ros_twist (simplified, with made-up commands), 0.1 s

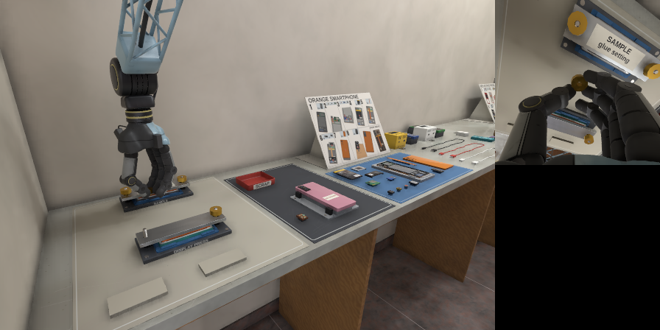R 907 67 74, 0 0 -100, 20 -98 0, 9, tips 0 -15 173, 30 18 177, 0 17 177, -30 7 174. Base. Camera 278 323 358, 68 -66 -33, -70 -71 -1

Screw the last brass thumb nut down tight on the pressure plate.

twist: {linear: {x: -0.023, y: 0.025, z: 0.040}, angular: {x: 0.08, y: -0.04, z: 1.80}}
gripper: {position: 0.000}
thumb: {thumb_x: 0.000, thumb_y: 0.000, thumb_z: 0.000}
index: {index_x: 0.000, index_y: 0.000, index_z: 0.000}
middle: {middle_x: 0.000, middle_y: 0.000, middle_z: 0.000}
ring: {ring_x: 0.000, ring_y: 0.000, ring_z: 0.000}
cmd_vel: {linear: {x: 0.000, y: 0.000}, angular: {z: 0.00}}
